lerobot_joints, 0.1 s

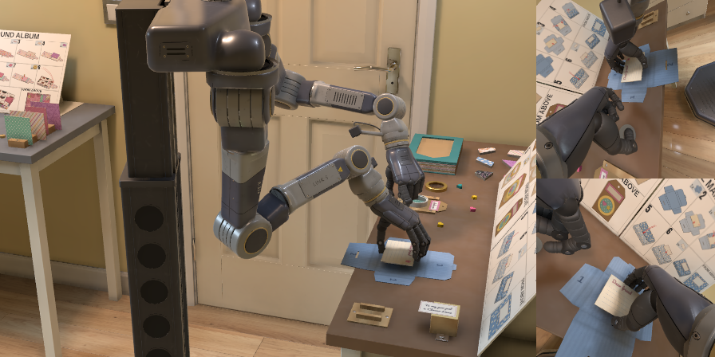R joints -82 15 45 90 -41 -78 54, 428 6 26, 1 -1 -100, 96 -29 2, 66, tips 15 6 124, 21 87 125, 4 87 125, -13 86 121, -27 83 109. L joints 60 55 -93 91 77 -65 -46, 444 169 63, -3 9 -100, -30 95 10, 24, tips 16 -20 106, 17 -74 108, 6 -43 74, -10 -40 66, -21 -39 59. Torso joints 630. Base. Camera 100 -1560 857, 2 92 -38, 100 -2 -1
{"right_j1.pos": -82.5, "right_j2.pos": 14.9, "right_j3.pos": 44.7, "right_j4.pos": 90.2, "right_j5.pos": -41.2, "right_j6.pos": -77.8, "right_j7.pos": 54.0, "right_grip.pos": 69, "right_thumb_x.pos": 14.9, "right_thumb_y.pos": 5.7, "right_thumb_z.pos": 124.4, "right_index_x.pos": 21.0, "right_index_y.pos": 86.9, "right_index_z.pos": 125.2, "right_middle_x.pos": 4.1, "right_middle_y.pos": 87.2, "right_middle_z.pos": 125.1, "right_ring_x.pos": -12.6, "right_ring_y.pos": 86.4, "right_ring_z.pos": 121.4, "right_little_x.pos": -27.3, "right_little_y.pos": 83.5, "right_little_z.pos": 109.0, "left_j1.pos": 60.4, "left_j2.pos": 55.1, "left_j3.pos": -93.1, "left_j4.pos": 91.0, "left_j5.pos": 76.9, "left_j6.pos": -64.9, "left_j7.pos": -45.6, "left_grip.pos": 25, "left_thumb_x.pos": 16.5, "left_thumb_y.pos": -19.9, "left_thumb_z.pos": 106.5, "left_index_x.pos": 16.8, "left_index_y.pos": -74.1, "left_index_z.pos": 107.8, "left_middle_x.pos": 6.1, "left_middle_y.pos": -43.3, "left_middle_z.pos": 74.1, "left_ring_x.pos": -9.7, "left_ring_y.pos": -40.1, "left_ring_z.pos": 66.4, "left_little_x.pos": -21.4, "left_little_y.pos": -39.1, "left_little_z.pos": 59.3, "t1.pos": 630.3, "forward.pos": 0.0, "left.pos": 0.0, "turn_left.pos": 0.0}

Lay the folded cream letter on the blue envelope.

{"right_j1.pos": -82.8, "right_j2.pos": 13.9, "right_j3.pos": 44.6, "right_j4.pos": 89.5, "right_j5.pos": -40.6, "right_j6.pos": -76.4, "right_j7.pos": 55.2, "right_grip.pos": 54, "right_thumb_x.pos": 15.3, "right_thumb_y.pos": 13.5, "right_thumb_z.pos": 124.5, "right_index_x.pos": 20.9, "right_index_y.pos": 82.2, "right_index_z.pos": 125.3, "right_middle_x.pos": 4.1, "right_middle_y.pos": 85.1, "right_middle_z.pos": 125.0, "right_ring_x.pos": -12.5, "right_ring_y.pos": 85.2, "right_ring_z.pos": 121.4, "right_little_x.pos": -27.3, "right_little_y.pos": 83.5, "right_little_z.pos": 109.0, "left_j1.pos": 60.4, "left_j2.pos": 55.1, "left_j3.pos": -93.2, "left_j4.pos": 91.0, "left_j5.pos": 76.9, "left_j6.pos": -64.9, "left_j7.pos": -45.6, "left_grip.pos": 25, "left_thumb_x.pos": 16.4, "left_thumb_y.pos": -19.8, "left_thumb_z.pos": 106.9, "left_index_x.pos": 16.9, "left_index_y.pos": -74.2, "left_index_z.pos": 107.9, "left_middle_x.pos": 6.1, "left_middle_y.pos": -43.3, "left_middle_z.pos": 74.2, "left_ring_x.pos": -9.7, "left_ring_y.pos": -40.1, "left_ring_z.pos": 66.5, "left_little_x.pos": -21.3, "left_little_y.pos": -39.1, "left_little_z.pos": 59.3, "t1.pos": 630.3, "forward.pos": 0.0, "left.pos": 0.0, "turn_left.pos": 0.0}
